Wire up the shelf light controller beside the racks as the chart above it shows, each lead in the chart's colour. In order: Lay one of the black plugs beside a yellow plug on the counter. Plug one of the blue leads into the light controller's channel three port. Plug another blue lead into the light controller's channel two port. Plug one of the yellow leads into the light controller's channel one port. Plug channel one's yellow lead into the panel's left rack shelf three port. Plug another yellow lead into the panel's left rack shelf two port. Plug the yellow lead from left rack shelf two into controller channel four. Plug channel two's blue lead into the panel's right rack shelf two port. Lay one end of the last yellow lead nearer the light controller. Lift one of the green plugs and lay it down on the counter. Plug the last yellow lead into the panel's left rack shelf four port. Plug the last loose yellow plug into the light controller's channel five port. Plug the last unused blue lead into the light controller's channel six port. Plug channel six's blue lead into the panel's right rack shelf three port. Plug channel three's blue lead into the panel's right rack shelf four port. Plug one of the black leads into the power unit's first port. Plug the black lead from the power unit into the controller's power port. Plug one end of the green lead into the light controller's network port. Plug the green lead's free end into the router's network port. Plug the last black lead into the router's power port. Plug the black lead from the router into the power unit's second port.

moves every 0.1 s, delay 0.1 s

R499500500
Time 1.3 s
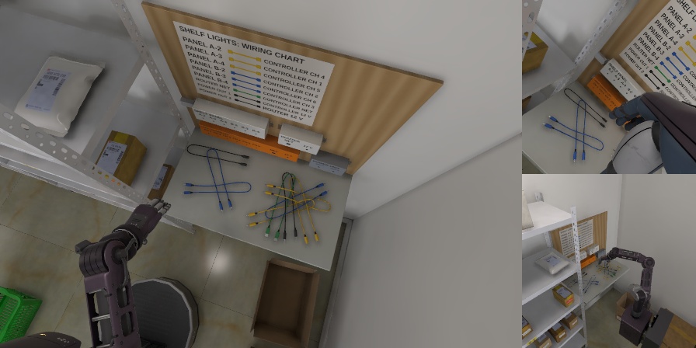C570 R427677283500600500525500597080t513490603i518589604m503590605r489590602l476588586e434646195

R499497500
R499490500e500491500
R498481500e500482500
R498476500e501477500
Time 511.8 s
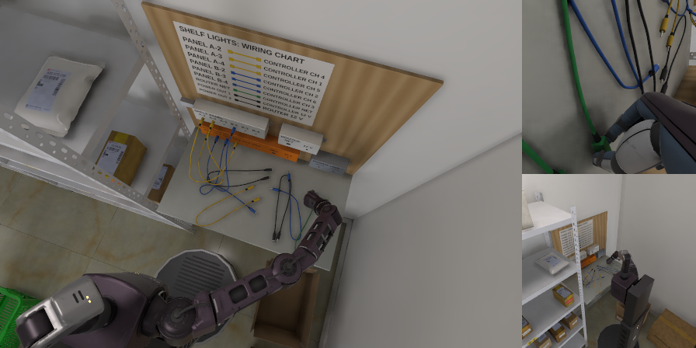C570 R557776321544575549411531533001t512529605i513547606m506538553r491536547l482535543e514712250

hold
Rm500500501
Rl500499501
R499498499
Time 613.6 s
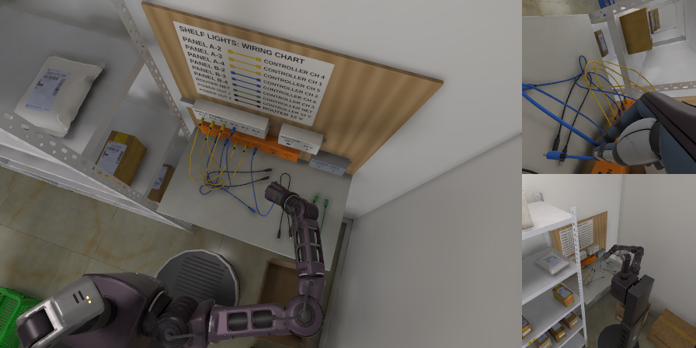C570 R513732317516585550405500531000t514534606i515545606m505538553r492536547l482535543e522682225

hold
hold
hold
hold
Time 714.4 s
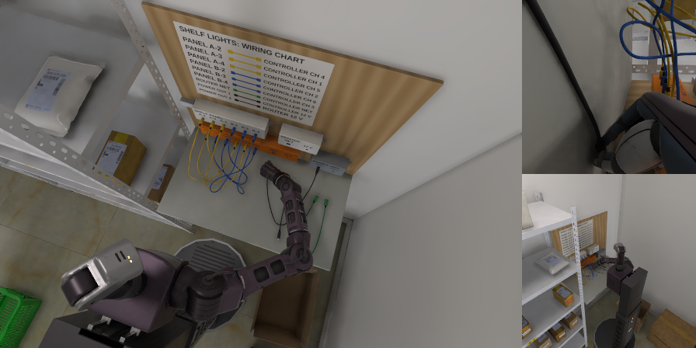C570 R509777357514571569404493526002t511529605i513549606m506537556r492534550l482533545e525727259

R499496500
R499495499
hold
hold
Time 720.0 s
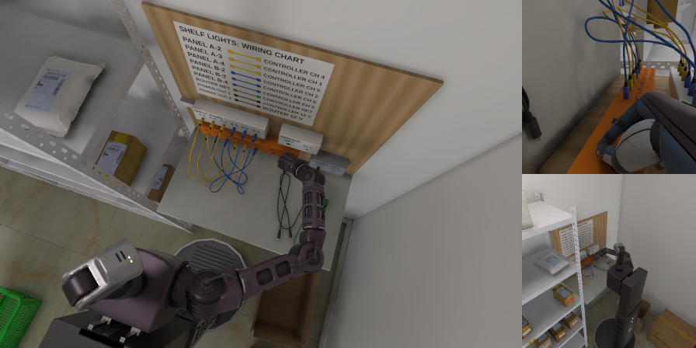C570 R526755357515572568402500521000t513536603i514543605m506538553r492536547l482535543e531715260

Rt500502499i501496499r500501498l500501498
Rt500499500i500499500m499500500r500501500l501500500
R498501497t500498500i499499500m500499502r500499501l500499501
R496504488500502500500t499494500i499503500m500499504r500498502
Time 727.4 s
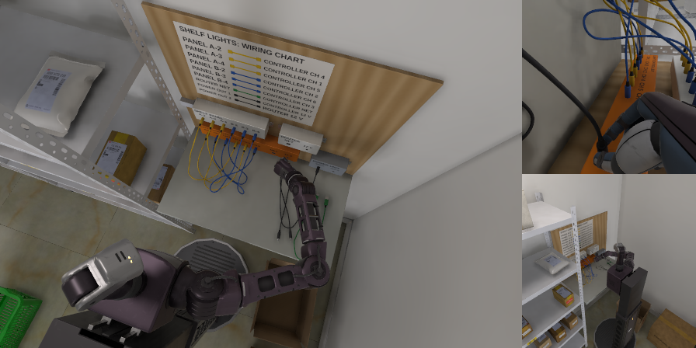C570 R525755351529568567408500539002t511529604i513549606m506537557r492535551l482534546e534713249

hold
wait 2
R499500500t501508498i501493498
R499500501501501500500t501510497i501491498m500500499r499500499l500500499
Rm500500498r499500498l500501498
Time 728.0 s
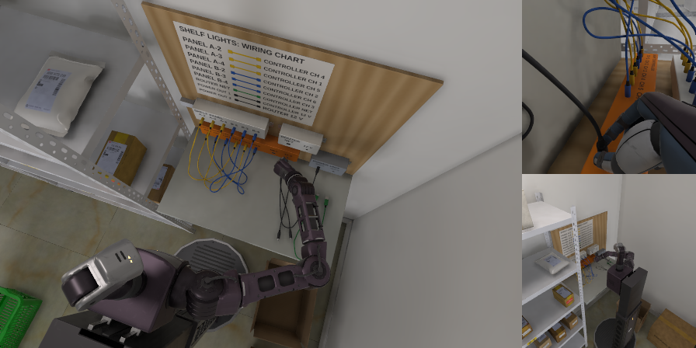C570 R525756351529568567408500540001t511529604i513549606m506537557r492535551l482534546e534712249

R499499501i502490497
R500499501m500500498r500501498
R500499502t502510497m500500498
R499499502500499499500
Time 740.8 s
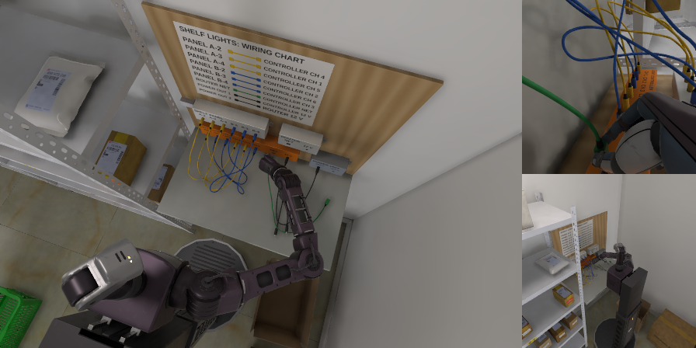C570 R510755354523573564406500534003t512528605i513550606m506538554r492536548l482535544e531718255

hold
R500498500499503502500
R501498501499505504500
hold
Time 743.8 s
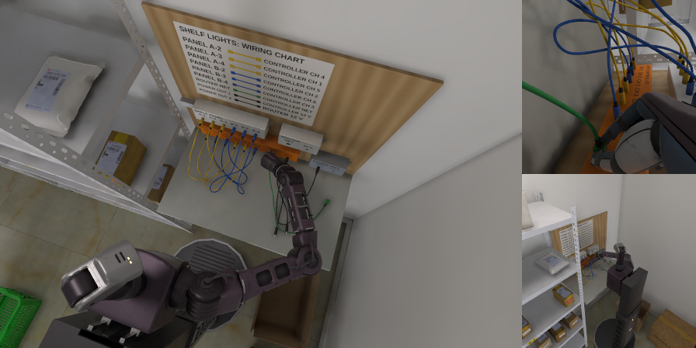C570 R511755357520575563406496534003t514528605i514549606m506537555r492536549l482534544e530718258

Rt500517494i502485494m500501498
hold
Ri502484494r500501499l500500499
hold
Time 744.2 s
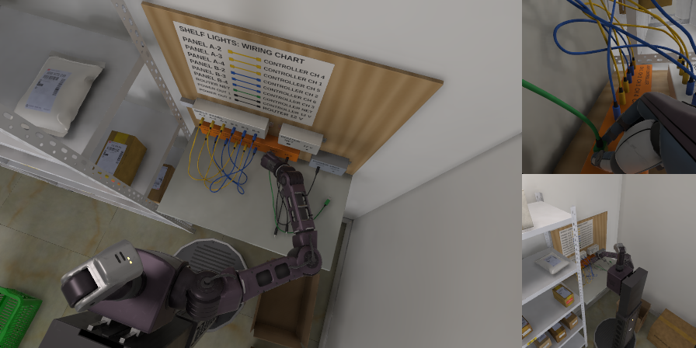C570 R511755357520575563406496534003t513528605i513549606m506538553r491536547l481535543e530718258

hold
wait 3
R500501503
R500502504t500524490i504478490
R500502505500499500500t501529487i505473486
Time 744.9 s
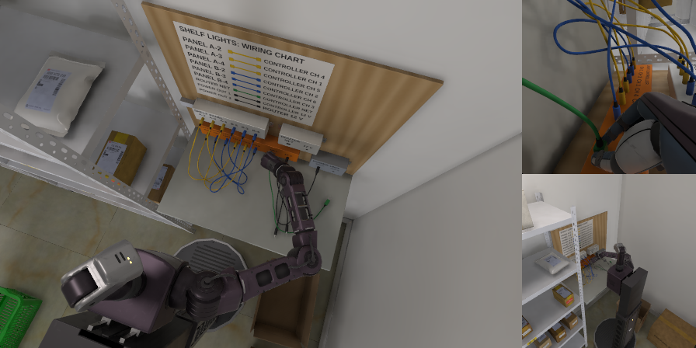C570 R511755357520575563406496534003t513528605i513549606m506538553r491536547l481535543e530718258

R500501504500498500500t502529487i506472486
R501500505501497499500
R502500507501495499500
R503501509500493500500
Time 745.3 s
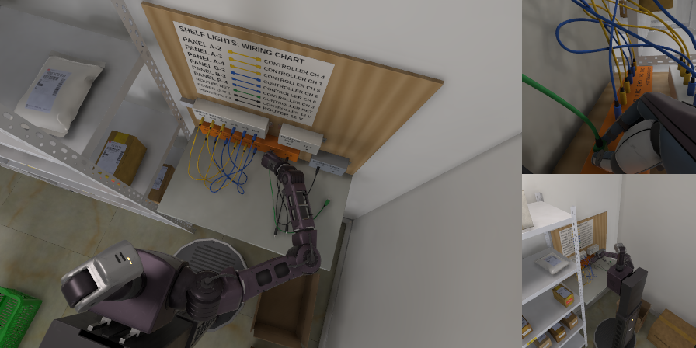C570 R511755358519574564405497531002t513528605i513549606m506538553r491536547l481535543e530719259

R504501510500492500500
R504501512501494500500
R504501513501495500500t502528487
R504501512
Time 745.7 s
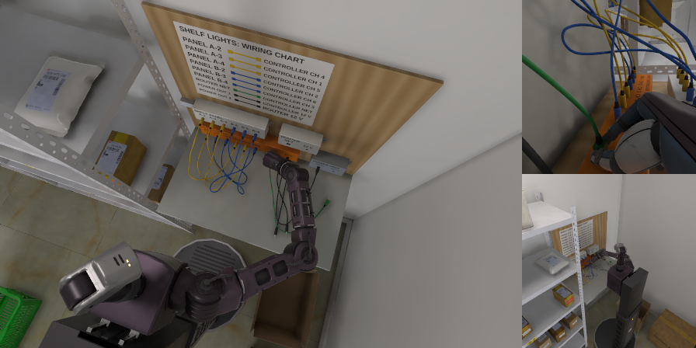C570 R512755359512574566403496522002t515529605i513549606m506538553r491536547l481535543e528720262

R502501509500501499500
R500502506500507499500
R498502503500513500500
R496501500500516500500
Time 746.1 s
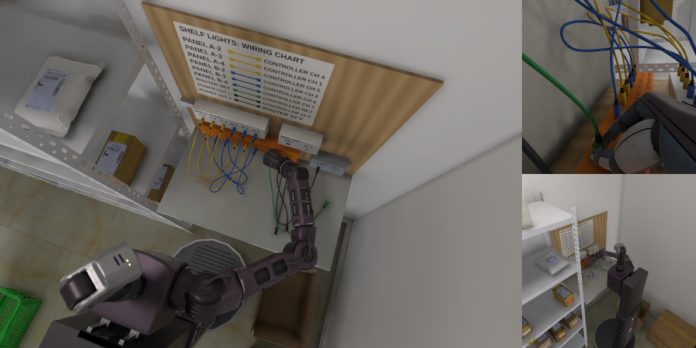C570 R512755360515575565403497526001t516530605i513549606m506538553r491536547l481535543e528720263

R495501498500515500500e507493489
R496500499501509500500
R497500499
R498500499500501500500t504526489i505475488
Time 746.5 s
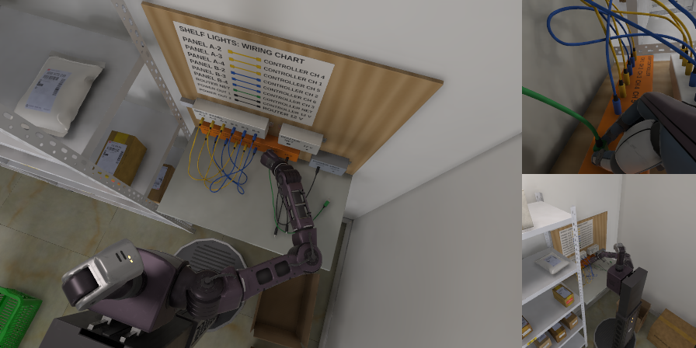C570 R511755359525574562409497541002t513529605i513549606m506538553r491536547l481535543e530717259

R498500500t504524490i504477489
Rt504517494i503484494
Rt504516495i502486495
Rt501508498i500493498
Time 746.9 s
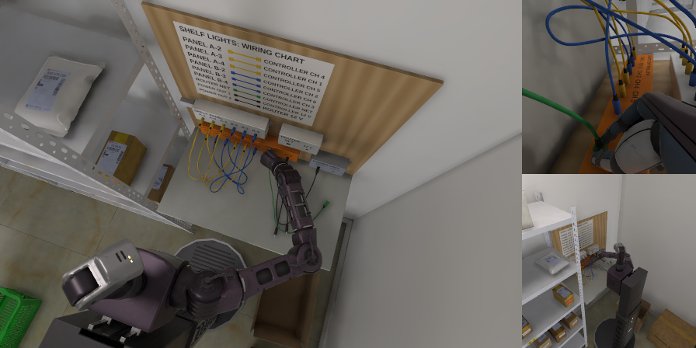C570 R511755359525575562409497541003t514528605i514549606m506538553r491536547l481535543e530718259

Rt499500500i499500500
Rt500499500i500502500
Rt500497500i500504500
Rt501493499i500508499m500500502r500500501l500500501
Rm500499505r500497503l501499504
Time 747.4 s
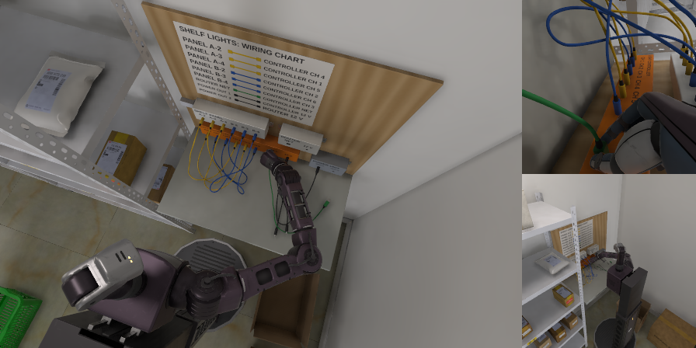C570 R511755359525575562409497541007t513525605i513552606m506538553r491536547l481535543e530718259

Rt500497499i500504499m500499504r500499504l501499503
Rt499500500m500499506r500499506l501499505
R498496498t499502500m500500505r500499505
R497491495i500499500m500500502r500499504l500499503
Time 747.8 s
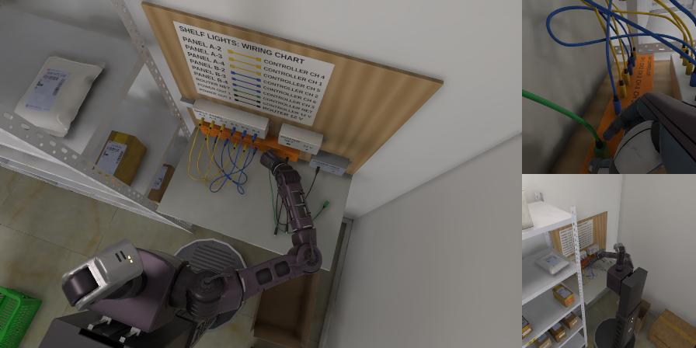C570 R511755359525575562409497541014t513521605i513557605m506537559r491535552l482533547e530718259

R496485489t500501500m500500502r500500502
R495482484r500500501l500500501
R504480475500502500500
R520480465501504500500m499500501
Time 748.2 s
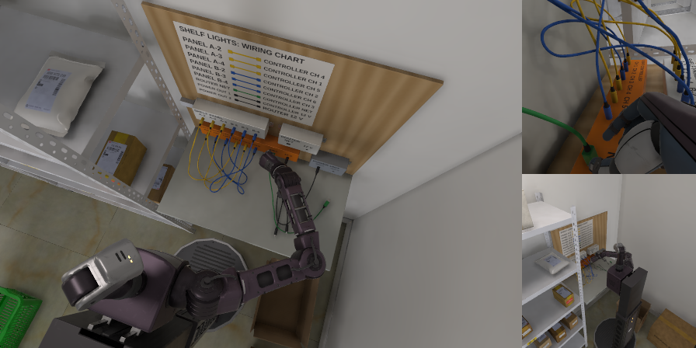C570 R510749354526575562409497542012t512522605i513557605m506536561r491534555l482533549e532715255

R537484458501506499500
R548490459500507499500m500500501
R553495463500507499500
R555498465500507498500
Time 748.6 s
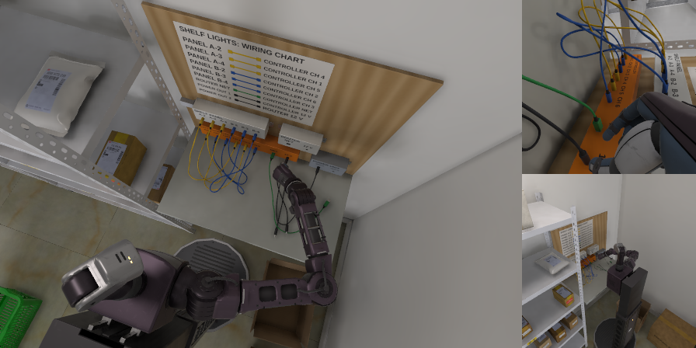C570 R526744338532574560413497549012t512522605i513557605m505536562r491534555l482533550e536707239

R554503466501507498500
R555507465501507498500
R554515467501507498500
R552523469500507498500
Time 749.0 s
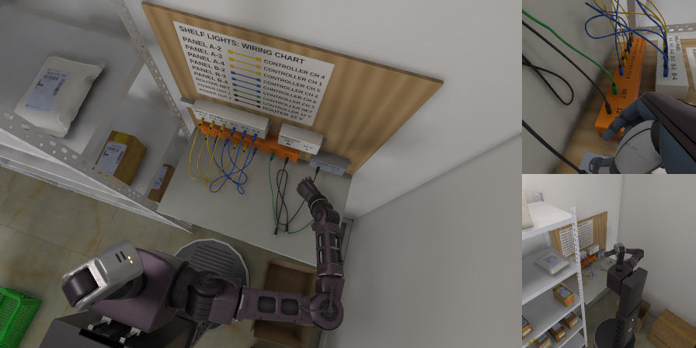C570 R548746324539572557418499557012t512522605i513557605m506536562r491534555l482533550e537699225

R545535474500507498500
R533546481500506499500
R520549488500504499500
R509541495
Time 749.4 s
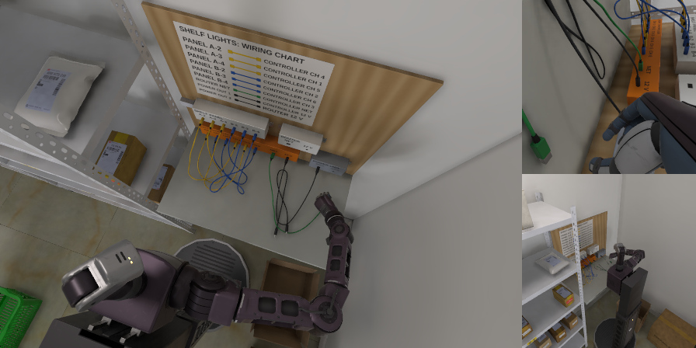C570 R564761314544571554423499564012t512522605i513557605m506536562r491534555l482533550e536700223

R502525498
R498511500
hold
hold
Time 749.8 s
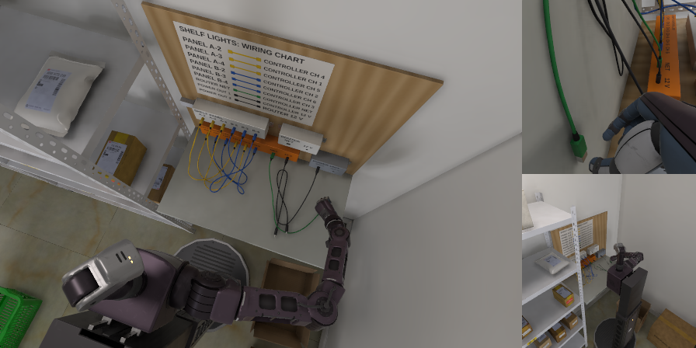C570 R566770313545571554424500565012t512522605i513557605m506536562r491534555l482533550e535708225

hold
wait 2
R499499501
R500499501
hold
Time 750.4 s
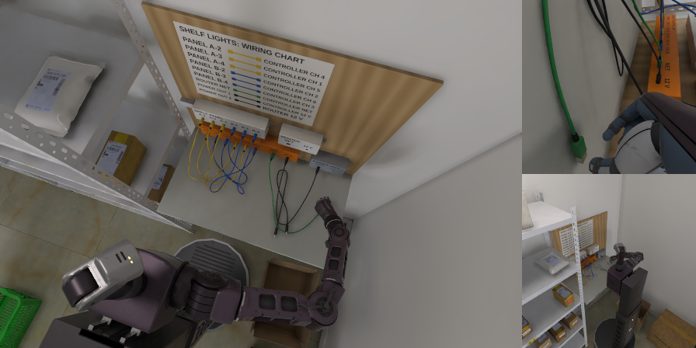C570 R566770313545571554424500565012t512522605i513557605m506536562r491534555l482533550e535707225

hold
hold
R499507500
R499515500500499499500
R499517500
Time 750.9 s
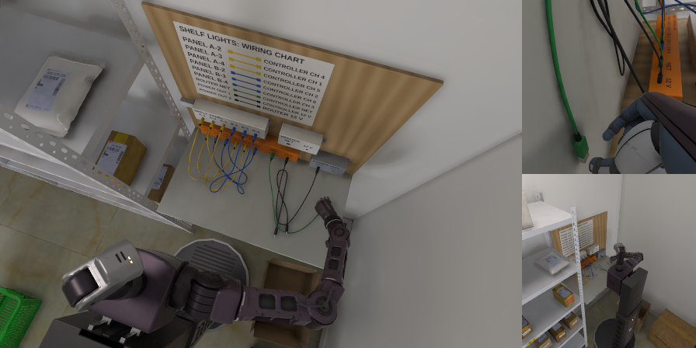C570 R566771313545571554424500564012t512522605i513557605m506536562r491534555l482533550e535708225

R499513500e495516502
R499509500
R499508500
R499505500
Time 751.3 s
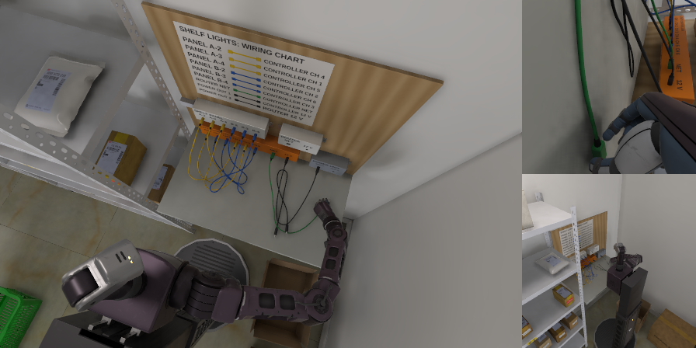C570 R566777313545571554423500564012t512522605i513557605m506536562r491534555l482533550e533714226

hold
R499501500
hold
R499501500500500500500
Rt501500500
Ri500500501
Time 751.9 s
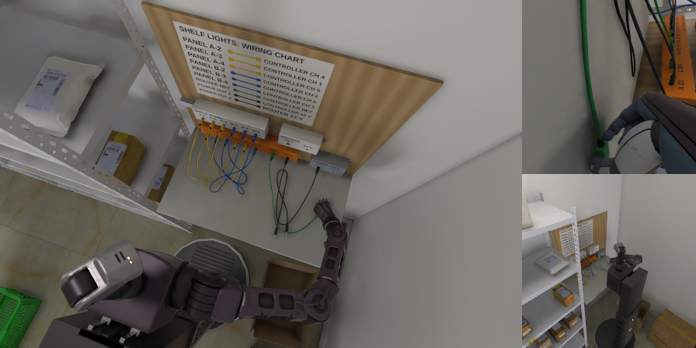C570 R566777313545571554423500564012t512522605i513556605m506536562r491534555l482533550e533715226

Rt501505500i500496500
hold
Rt501505500i501494500
Rt501506500i501494500
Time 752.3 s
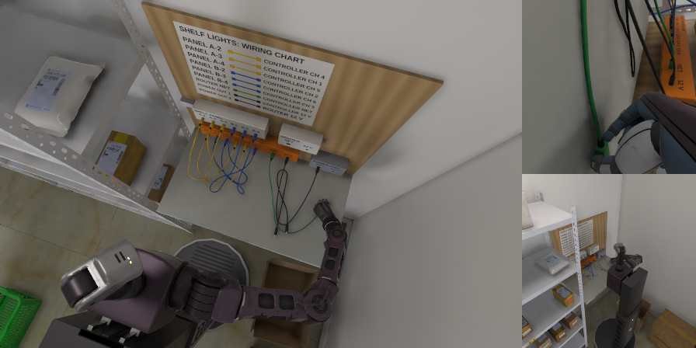C570 R566777313545570555423500564008t512525605i512555606m506536562r491534555l482533550e533715226

Ri501494500
Rt500505500i501492500
Rt501503499i501494498
Rt501507497i502490496m500500498r500500499l501500499
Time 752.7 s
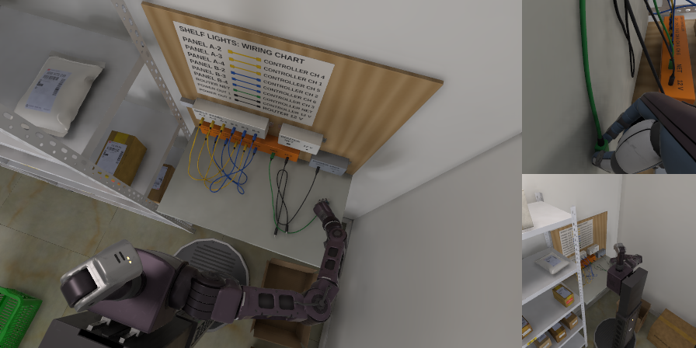C570 R566777313545570555423500564003t512528605i513552607m506536563r491534555l482533550e533715226

Rt501509496i502489495m500500497r500500497l501500498
Rt501510497i502489497
R500500500m500500497l500500498
R500499500i502489497m500500497r500500498l500500498
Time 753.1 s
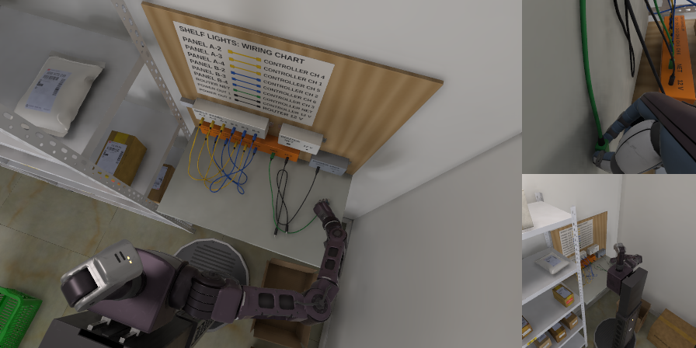C570 R566777313545570555423500564002t513529604i513551606m506537560r492534553l482533548e533715226

R500498500r500500498
Rm500500497r500500498l501501498
Rt501506498i501492497r500501498
Rt501505499i501493498l500501499
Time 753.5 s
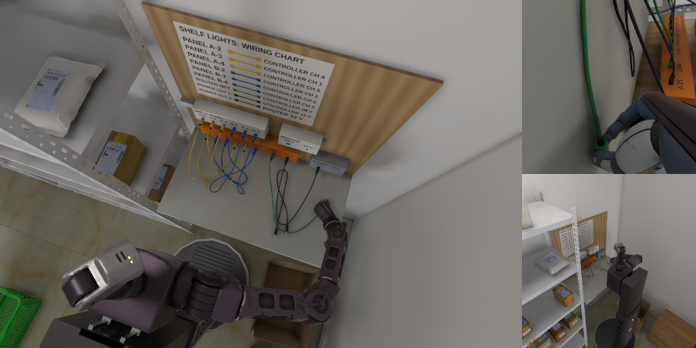C570 R566777313545571554423500564002t513529605i513551606m506537556r492534551l482534546e533715226

hold
Rt501507498m500500501r500501500
R499497501t501509498
R497495499499499500500
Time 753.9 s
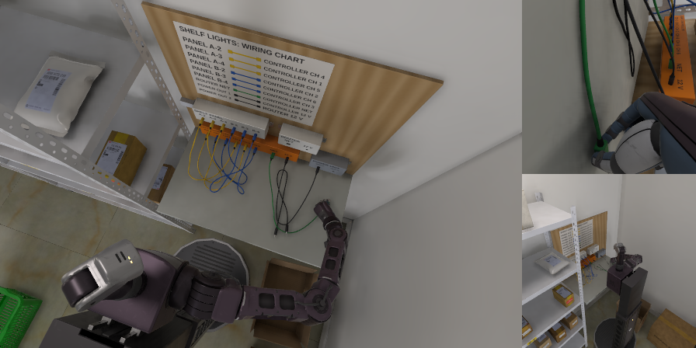C570 R566777313545571554423500564003t513528605i514551606m506537556r492535550l482534545e533715226

R492494493496496500500i501492498
R486495485491491500500m500500499
R481493480488487499500
R479490479487486499500t500508497i501491497
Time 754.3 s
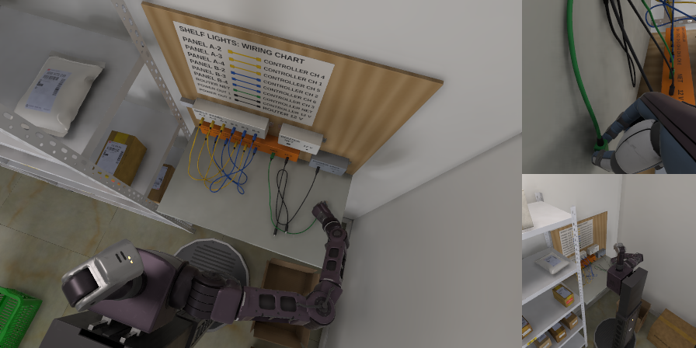C570 R562775309541575552418505557002t513529605i513551606m506537556r492535550l482534545e534711224

R480486483488487499500t500510497i501489497r500500499
R483484488490489498500t501511496i502488496m500501498r500501498l500500499
R490488494495493498500t502513496i502487496
R495495498498497499500t502511496i502489496l500501498
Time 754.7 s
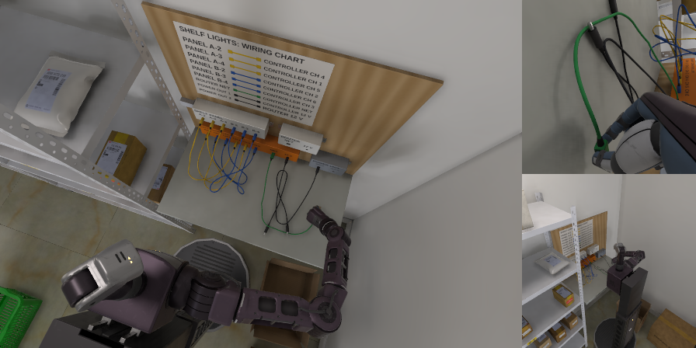C570 R555770303535581547410515542002t512529605i514551606m506537555r492536549l482534544e536702222

Rt501507498i500492498l500500499
Rm500500501
Rt501508498r500499501l500500501
R499499500i501492497
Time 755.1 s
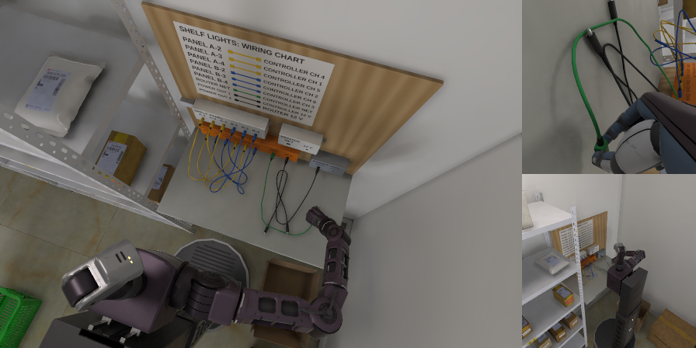C570 R555769303535581547410515541003t513529605i513551606m506538554r492536548l482535543e536700221

hold
hold
hold
R496496496497496500500
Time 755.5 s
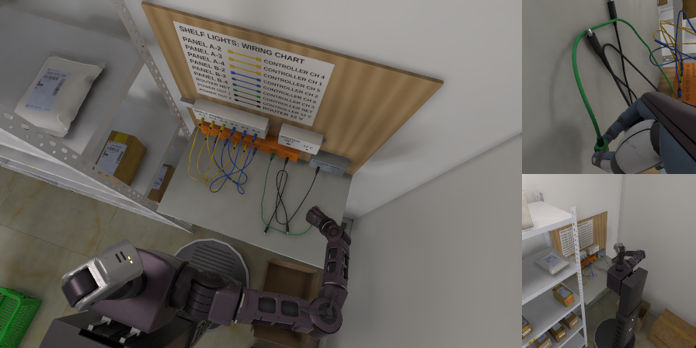C570 R555769303534581547410515541003t513529605i513551606m506538555r492535549l481535544e536700221

R492493492495491501500
R489488489493486502500
R486483489492484502500
R483471496492483500500t501509497m500499501l501499501
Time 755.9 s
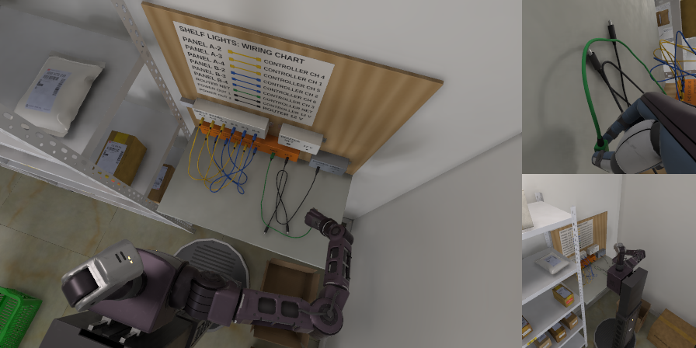C570 R551766299527585545405516527003t513529605i513551606m506538555r492535549l481535544e536699221

R479460505494484498500t501510497i501490497m500499500l501500500
R477453516497487498500t501511496i502489496m500500499r500501499
R476454525499491498500t501512496i502487496l500501499
R475458533502498500500t501514495i502486495m500501498
